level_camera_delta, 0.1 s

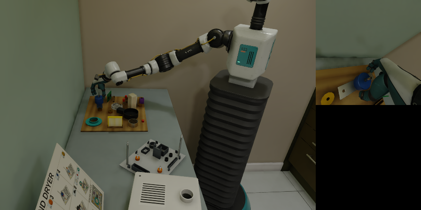R -312 697 1348, 0 100 0, -82 0 57, 66, tips 15 6 124, 24 87 125, 6 87 125, -10 40 66, -21 39 59. Base. Camera 761, 4 48 88, 100 -8 0

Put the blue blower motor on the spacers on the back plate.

R499516499500500500501t500500500i500500500m500501500r500500500l500500500 B500500500
